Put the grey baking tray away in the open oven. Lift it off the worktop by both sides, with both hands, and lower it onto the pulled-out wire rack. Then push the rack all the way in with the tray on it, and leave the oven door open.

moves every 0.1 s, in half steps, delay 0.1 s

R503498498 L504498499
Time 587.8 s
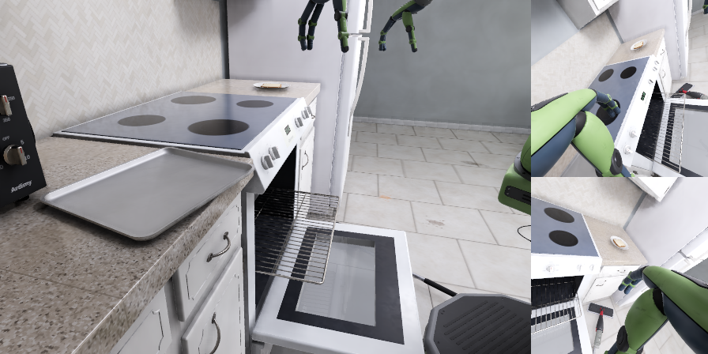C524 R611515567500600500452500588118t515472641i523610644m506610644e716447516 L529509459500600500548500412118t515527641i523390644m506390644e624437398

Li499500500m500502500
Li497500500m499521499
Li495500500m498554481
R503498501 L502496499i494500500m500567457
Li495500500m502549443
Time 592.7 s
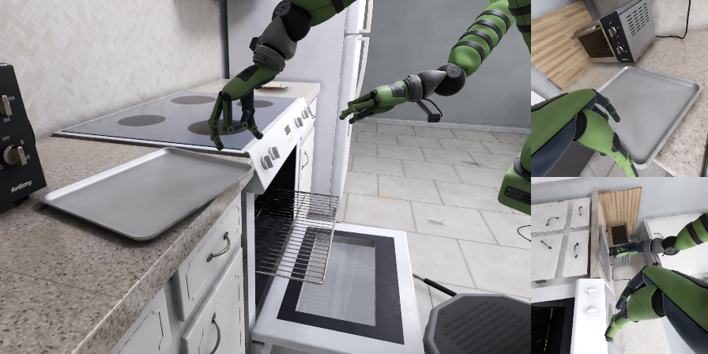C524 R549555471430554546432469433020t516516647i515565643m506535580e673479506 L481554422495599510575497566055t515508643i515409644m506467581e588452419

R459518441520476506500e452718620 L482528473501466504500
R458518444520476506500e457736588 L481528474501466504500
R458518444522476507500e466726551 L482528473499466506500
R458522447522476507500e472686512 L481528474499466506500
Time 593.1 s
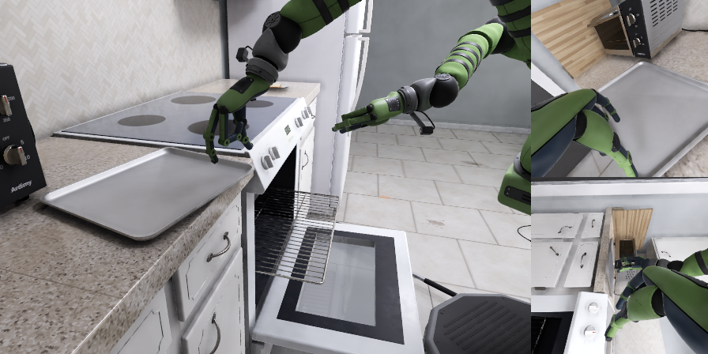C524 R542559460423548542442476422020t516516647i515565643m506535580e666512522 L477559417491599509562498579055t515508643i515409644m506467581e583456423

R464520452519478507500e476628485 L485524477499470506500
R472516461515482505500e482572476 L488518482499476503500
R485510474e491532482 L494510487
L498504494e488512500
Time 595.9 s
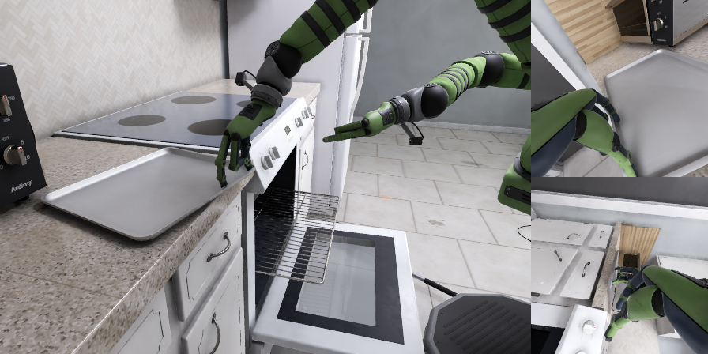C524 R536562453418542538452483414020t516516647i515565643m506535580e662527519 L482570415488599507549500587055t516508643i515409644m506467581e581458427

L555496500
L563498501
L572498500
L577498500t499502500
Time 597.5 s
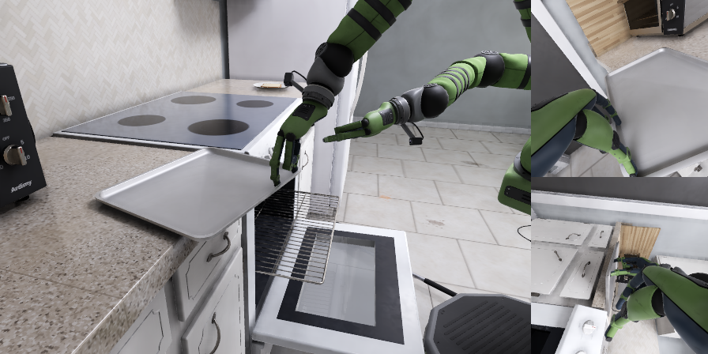C524 R536562453418542538452483414020t516516647i515565643m506535580e662527519 L507570415488599507549500587045t515501645i516416644m506466572e595447421

L502496499t500494501i500509499m500500502
L494494499t500482503i500521497
L485486495t500468503i501532493m501500500
L481472493t501462501i502532489m500499497
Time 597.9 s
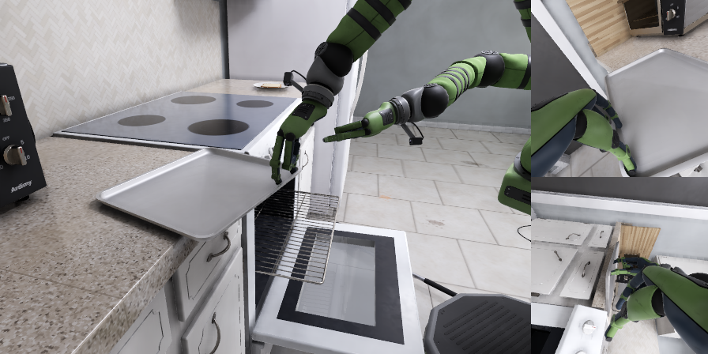C524 R536562453418542538452483414020t516516647i515565643m506535580e662527519 L506569415488599507549500587021t516486648i516437641m507465573e595447421

R501498497 L477460491501500502500t501465498i502526490m500500496
R493500490 L460456483507500507500t500472496i501517495m500500496
R492500488 L462466482t498518498i498481509m500502506
Li498481508
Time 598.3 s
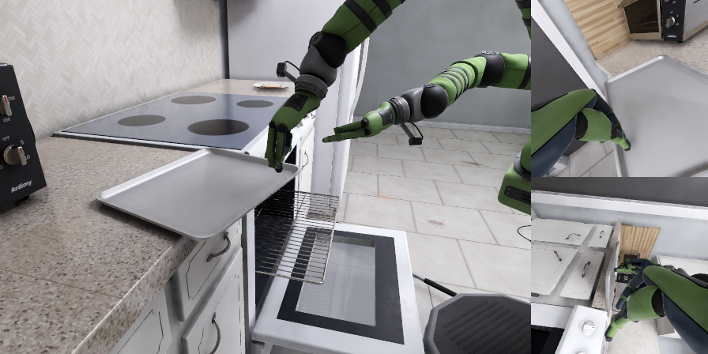C524 R535562452418542538452483414020t516516647i515565643m506535580e662528518 L500564413486599509549499587000t517467648i517452638m506463571e595447419

L488490493502500503500
L499494498m500500503
Lm500500503
hold
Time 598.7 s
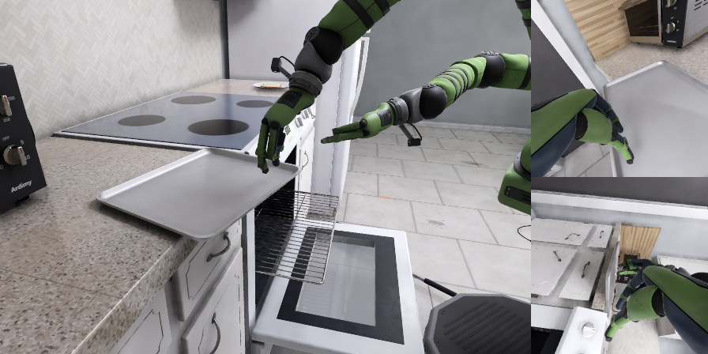C524 R535562451418542538452483414020t516516647i515565643m506535580e661528517 L498563413485598510549499587019t516484647i515435643m506465576e595447419

hold
R497498495 L488498493502500503500m501500503
R491498489 L466498484507500507500
R480500480 L435498471514498514500
R471502474500502500500 L409498460520498520500t498500500
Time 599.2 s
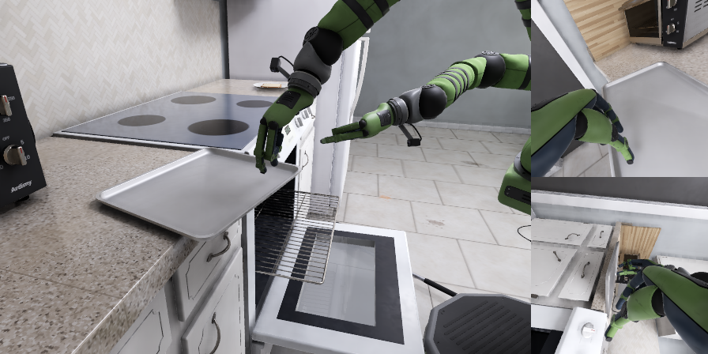C524 R533562450418542538452483414020t516516647i515565643m506535580e661528515 L494563411482598513549498587019t517484647i515435643m507465577e593448419

R464502464 L389498451524498525500
R460502462 L375498446529498529500
R458500458501502502500 L369500443530498531500
R456500459 L365500441531498532500
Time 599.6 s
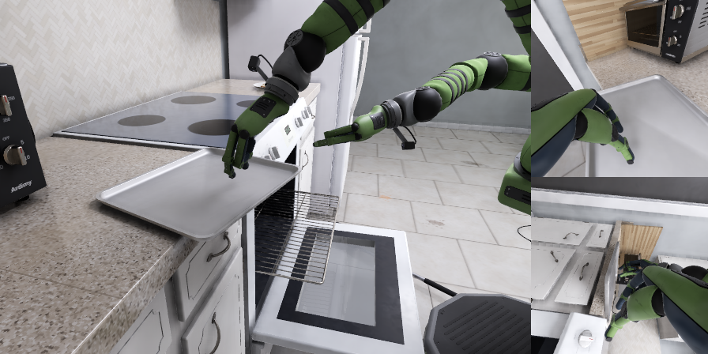C524 R527563445418542539451483415020t516516647i515565643m506535580e657528506 L474563404469591526549491587019t517484647i515435643m507465577e584455418

R455502458 L362500440529496533500
R455502458500502500500 L362500440529496533500
R456502459 L360500441529496533500
R456502459498502501500 L362500440531496532500
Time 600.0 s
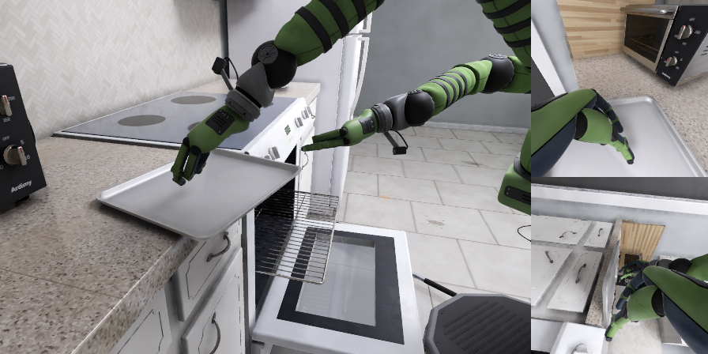C524 R520563439418542540450483415020t516516647i515565643m506535580e654528493 L454563398457582538549487586019t517484647i515435643m507465577e573467408

R457502461499502503500 L369500443530496531500
R462502465 L383498446528496527500
R469500470501502502500 L404498453523498523500
R477500477500502500500 L425496463518498519500
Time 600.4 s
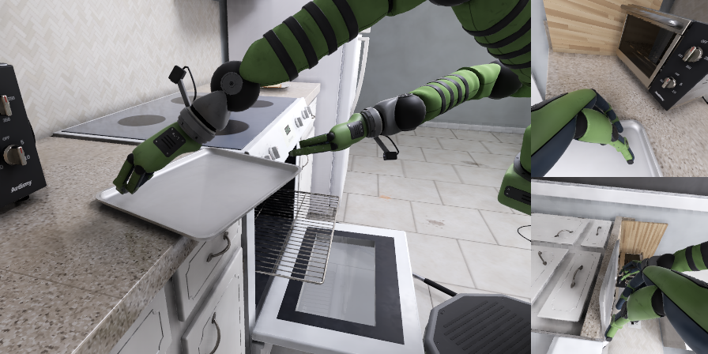C524 R513564433419542540449483416020t516516647i515565643m506535580e653530479 L433563390445568548550481584019t517484647i515435643m507465577e564484394

R487496484e501498440 L452496474512498514500e480564466
Le488544474
hold
hold
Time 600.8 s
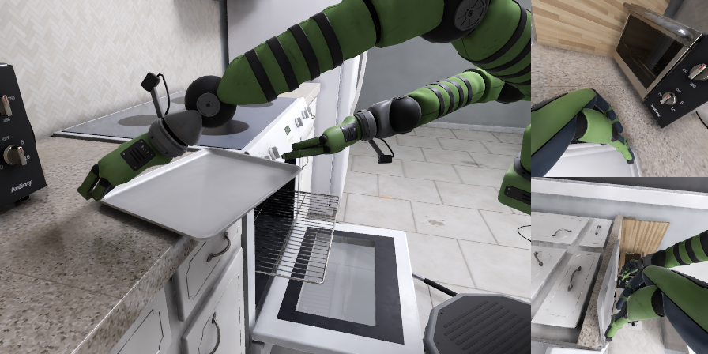C524 R510564431419542541449483416020t516516647i515565643m506535580e653530472 L425563386440561552551479583019t517484647i515435643m507465577e562492389

hold
L503498501501500502500
R504498499
hold
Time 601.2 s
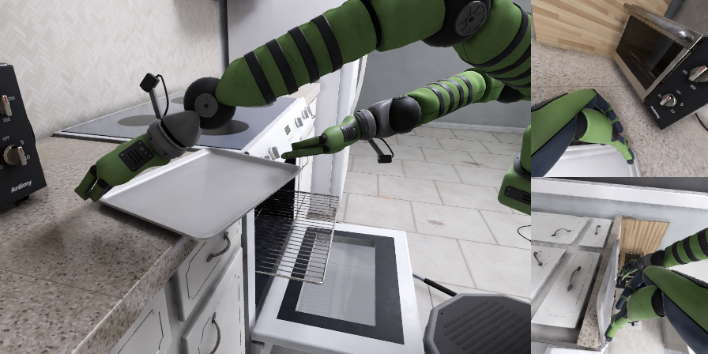C524 R510564431419542541449483416020t516516647i515565643m506535580e653530472 L424563386439560552551479583019t517484647i515435643m507465577e562493389

hold
R506506498 L504504499
R506516498 L504516499
R504526499 L503530498
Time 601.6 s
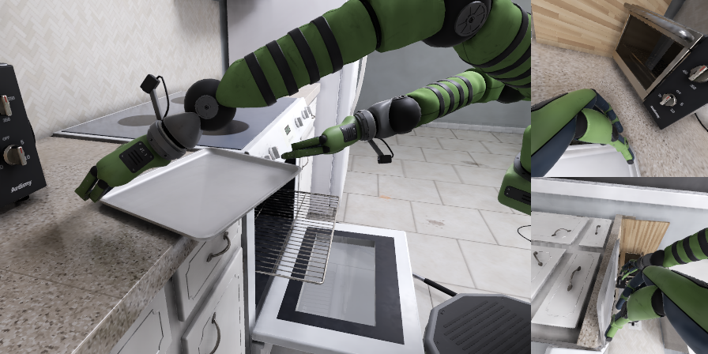C524 R510565431419542541449483416020t516516647i515565643m506535580e653530472 L424564386439560552551479583019t517484647i515435643m507465577e562493389

R504534499 L502538499
R504532499e502516484 L502536499
R504528499e502514484 L503528501
R504516499e503506486 L504516499
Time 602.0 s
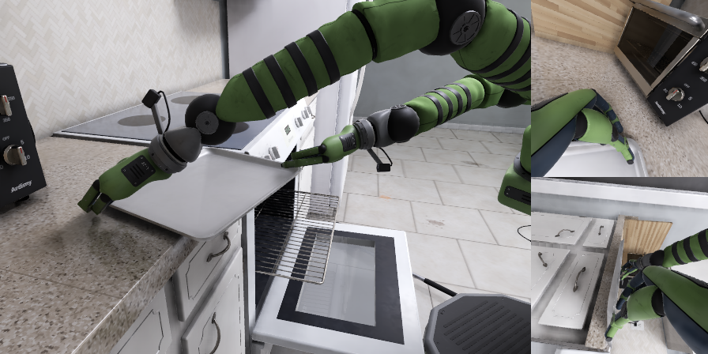C524 R510570431419542541449483416020t516516647i515565643m506535580e653533471 L424569386439560552551479583019t517484647i515435643m507465577e561496389

Re501504487
hold
hold
hold
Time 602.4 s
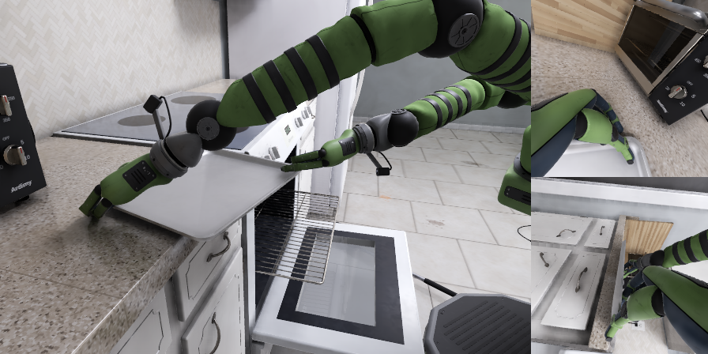C524 R510572431419542541449483416020t516516647i515565643m506535580e653533470 L424570386439560552551480583019t517484647i515435644m507465577e561496389

hold
Li499499501
hold
R506498501
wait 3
Rt499504500i500497501 L503502501t498496500i500504500m500502504
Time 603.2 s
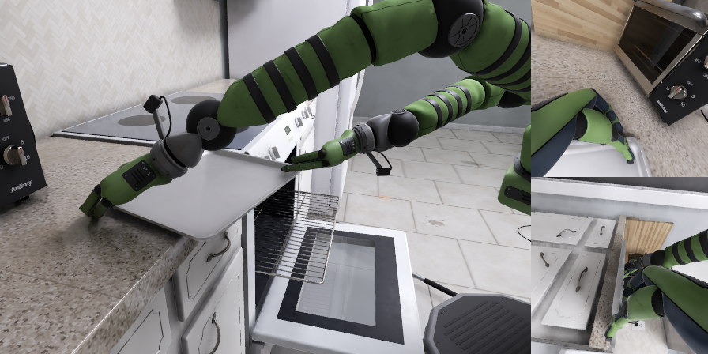C524 R510572431419542541449483416020t516516647i515565643m506535580e653533471 L424570386439560552551480583019t517484647i515435644m507465577e561496389

R504496499t499505500i500496501 L503504501t498495500i500505500
Ri500496500 L503506501i500506500
Rt498505500i500494500 Lt498495500i500505500
Rt498505500i500494500 L504506502t498495500i499505500
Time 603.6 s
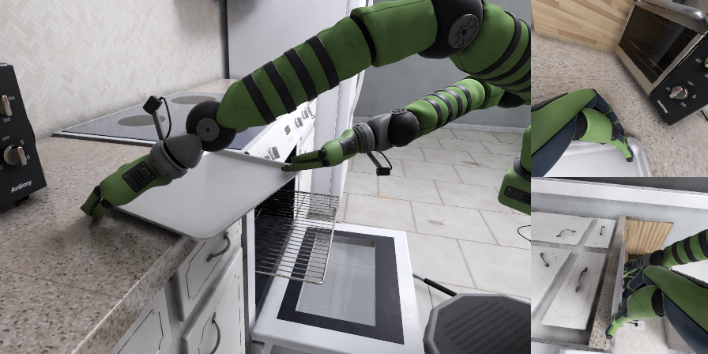C524 R510571431419542541449483416014t516519647i515561644m506535580e653533471 L424571386439560552551480584012t517480647i516441644m506466578e560497389

Ri500495500 Li499505500
Rt499505500i500494500 Lt499496500i500505500
Ri500494500 L504506502t499496500i500505500
Rt499504500i500494500 Lt499496499i500505500m500501503
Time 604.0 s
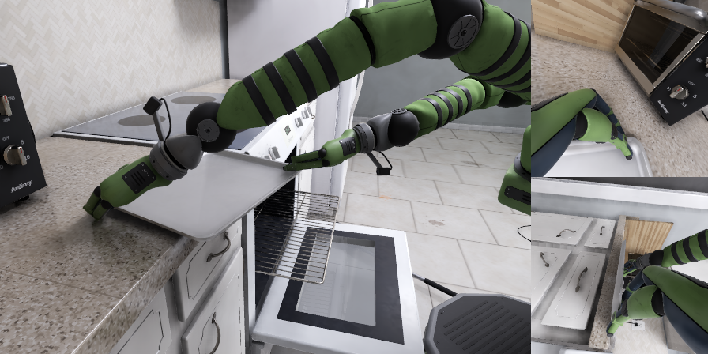C524 R510571431419542541449483416006t516523647i515554645m506535580e653533471 L424571386439560552551480584005t517477647i516448644m506466579e560497389

Rt499504499i500498499m500499501 L504504502t499496499i500504500
Rt499504499 Lt499496498i500504500m500500502
Rt499500500i500497499 L504504502t498501499i499504500m500500502
Rt499505500i501489496m500499499 Lt498500499i499499500
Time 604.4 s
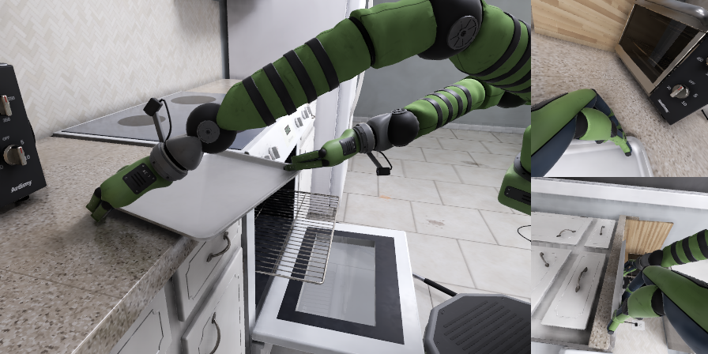C524 R510571431419542541449483416004t516525647i515553645m506535581e653533471 L424571386439560552551480584000t517473646i515453644m506466581e560497389

Rt499513500i502482493m500500496 Lt499493499i501506497m500500499
R504498502t500520499i503479490 L506504501t499484499i502512494m500500497
Rm500500496 Lt499480498i502516492m500500496
Ri502479491m501500496 Lt499481499m500500496
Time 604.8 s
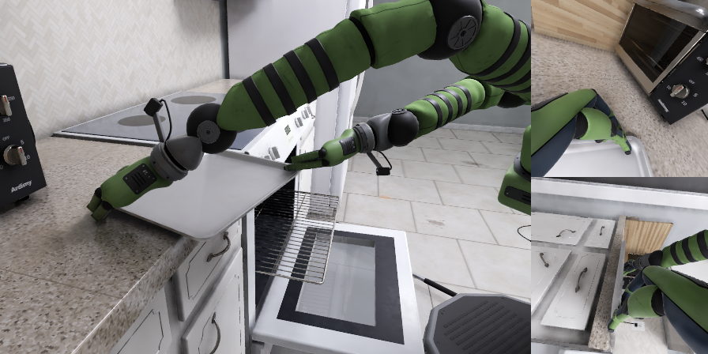C524 R510571431419542540449482416000t517529647i517551644m506536578e653533471 L424572386439560552551479583000t517470646i515454643m506465579e560497389

Rm501500496 Lt499480499i503517492m500500496
R506498501m500500496 L504502499m500500496
R507492500 L504496499t499481498m500500496
R507484500 L506488498
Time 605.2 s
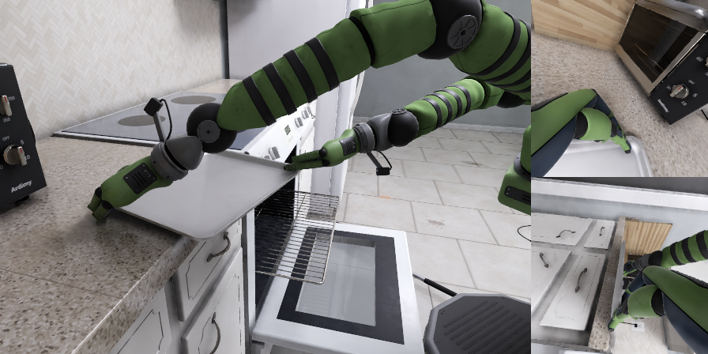C524 R510571431418542540450482415000t517529647i515551645m506536576e653533471 L424571386439560552551479584000t517469647i515454643m506464576e560497389

R510472501m501500496 L509476499
R513464498 L512464497i503518491m500500496
R515456497 L514450496t499484498i503516492
R515454497 L514446496t499482498i503518491
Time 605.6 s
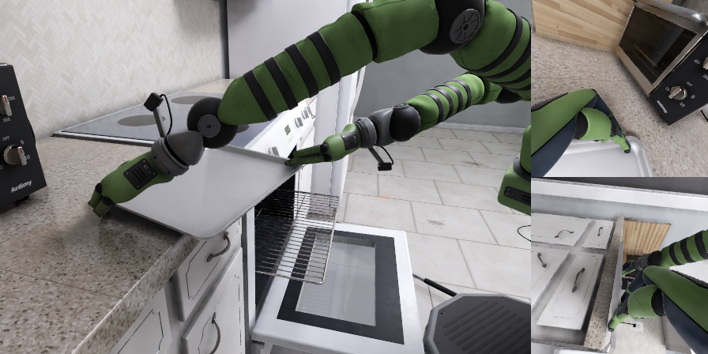C524 R511567430418542540450482415000t517529647i515551645m507536575e653529474 L425568386439560552551479584000t516469647i515453643m506464575e562494389

R513458498 L512452497m501500496
R512466500 L511460498
R509476499 L509472499
hold
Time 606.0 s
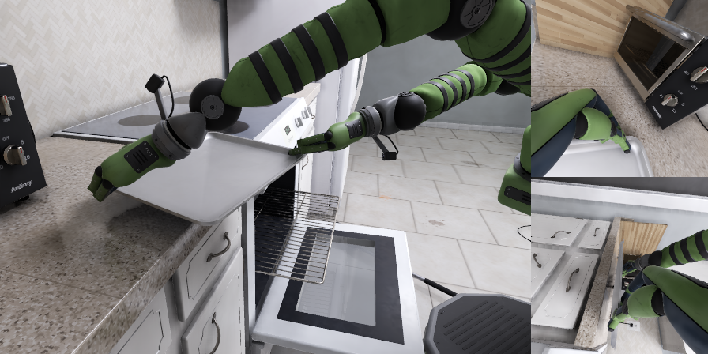C524 R512561430418542540450482415000t517529647i515551645m507536575e653525476 L427561386439560552551479584000t516469647i515453643m507464574e564490389

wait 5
L504494499
hold
hold
R514498514 L515496512
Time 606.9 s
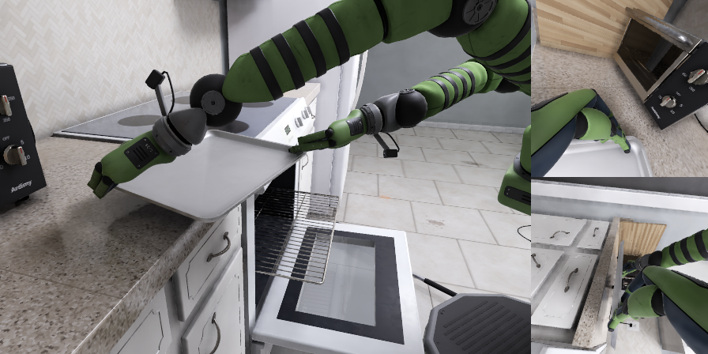C524 R512561430418542540450482415000t517529647i515551645m507536575e653524476 L427561386439560552551479584000t516469647i515453643m507464574e564489389

R525498531500500500500 L527496526500498500500
R541496555 L544494545
R550498572500498500500 L557494561500496500500
R559498586499498498500 L568496570500496500500
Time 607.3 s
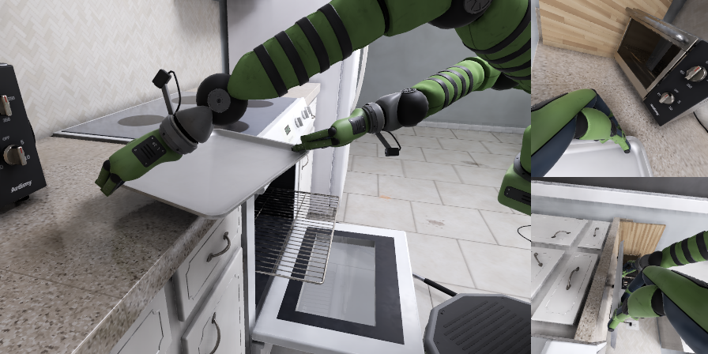C524 R517561436418541539451482415000t517529647i515551644m507536575e654522489 L431561391439560551550480584000t516468647i515453643m507464574e566482395

R566498596499498498500 L575496577499494498500
R570498602499498498500 L582496580
R573500607499496498500e546494635 L585492585500494500500
R575498611501496497500e553508635 L589492588500494500500e537442607
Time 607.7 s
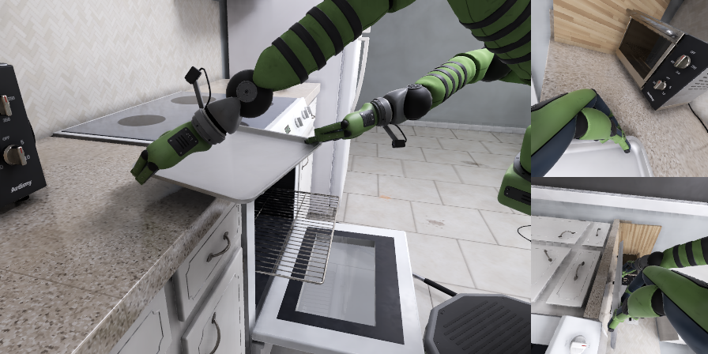C524 R526561449417542537453482414000t517529647i515550644m507536575e659520511 L441561403438561549548480585000t516468647i515453643m507464574e570471413

R579498616502496499500e563520636 L591492591500492500500e543446601
R579496620500496500500e571522630 L593494594499492498500e548450595
R579498620500496500500t498516499i502481491m500500496e577522624 L595496593499492498500e549456597
R579498620499496498500e584530617 L594496596499494498500e553462602
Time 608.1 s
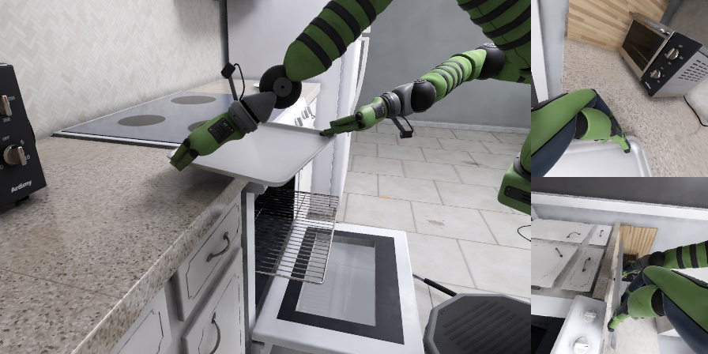C524 R537561467416542533456482412000t517529647i515550644m507536575e670524533 L455561417436561547545480587000t516468647i515453643m507464574e577462429

R582500621499496498500e592544614 L595494598500494500500e558468606
R583498625499496498500e600552609 L598494601500494500500e564474611
R585498629499496498500e608552601 L600494604500492500500e570478617
R585496629500494500500e613540595 L601494606499492498500
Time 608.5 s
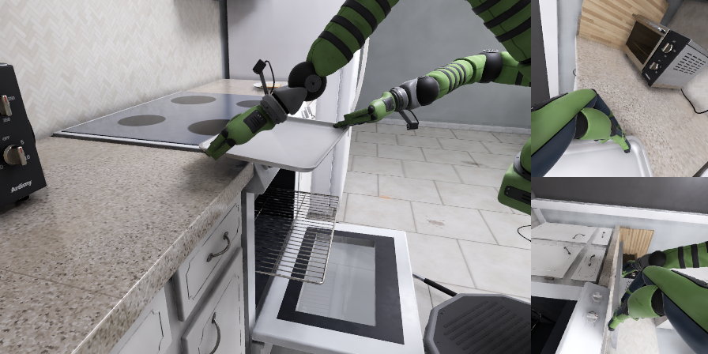C524 R550561486415542530459481411000t516530648i514550644m506535574e686531551 L470561433434561544541480589000t516468647i515453643m507464574e587457446

R586496630500494500500e613528584 L599494607499492498500
R586496630500494500500e616500577 L600494609500494500500
R586494630499496498500e616472567 L600492609500494500500e566500581
R585498629499496498500e613446559 L601494606500494500500e615522635
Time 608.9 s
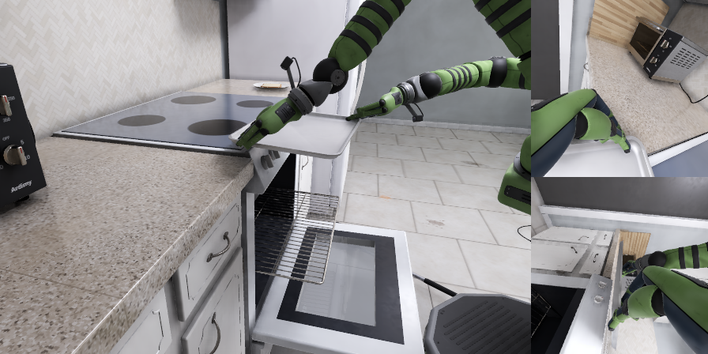C524 R563561506413542526463481409000t516531648i514550644m506535574e705533564 L485561450433562541537480591000t516468647i515453643m507464574e601456464

R585498629499496498500 L603494605500492500500e631540651
R586498630499496498500 L604494606497492499500e653566670
R587498632499494498500 L603490609498492501500e663580656
R585496629 L602492608500492500500e673600647
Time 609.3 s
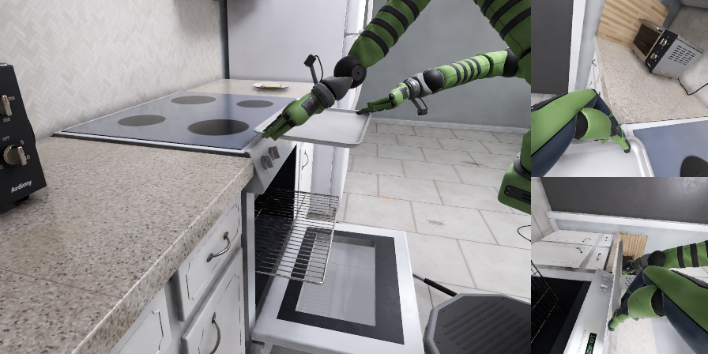C524 R576561526413543523466480408000t516530648i514550644m506535574e722521571 L500561466432562538534481592000t516468647i515453643m507464574e622463488

R582498628499496498500 L599494607500494500500e680624635
R580496625499496498500 L597494604500494500500e678640617
R572496613500496500500 L586494594500494500500e660638591
R564496597502496499500 L577494581
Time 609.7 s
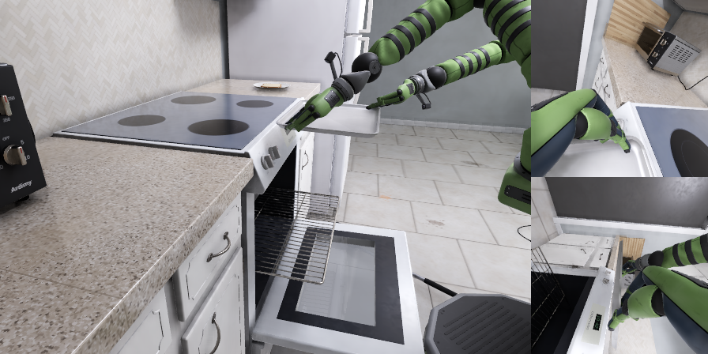C524 R589561545412543519470480407000t516530648i514550644m506535574e735508572 L515561483430562535530481593000t516468647i515453643m507464574e649482507

R550498575t498515498 L561496563500496500500
R537496557 L545498547t498483498m500500496
R523496535 L528498527
R510498519499502498500
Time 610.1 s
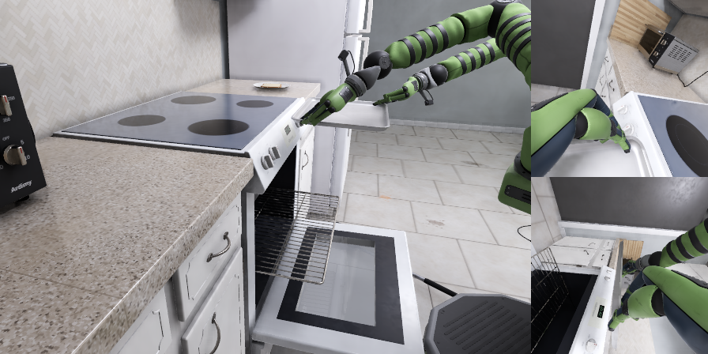C524 R597561557411543517472480406000t516530648i514550644m506535574e740503571 L525560493429562533528481594000t516468647i515453643m506464574e663495512

hold
hold
hold
hold
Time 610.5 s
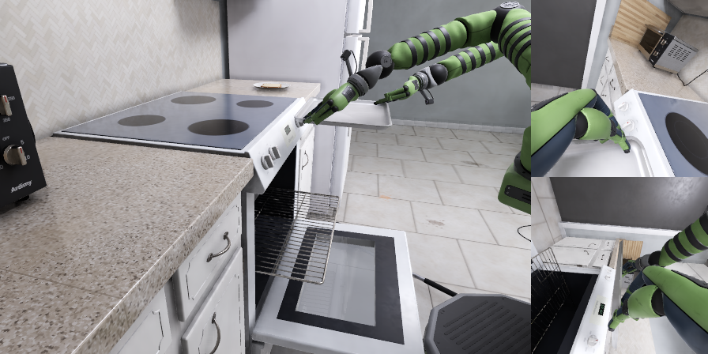C524 R598561559411544516472480406000t516530648i514550644m506535574e740502571 L526560494429562533528481594000t516468647i515453643m506464573e664495512

hold
hold
R496498498 L499500496
L498500494
Rt497515498
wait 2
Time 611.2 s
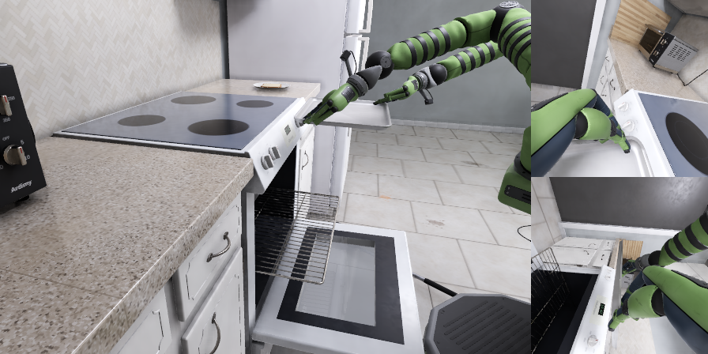C524 R597561559411544516473480406000t515530647i514550644m506536574e739502571 L525561494429562533528481594000t516468647i515453643m506464573e664495512

hold
R500500500 L501500497
R500508500e501514502 L501508497e501516502
R502518499e501524502 L501518497e501528502
R502530499e500536500 L501530497e501540502
R502540499e500544500 L501540497e500546500
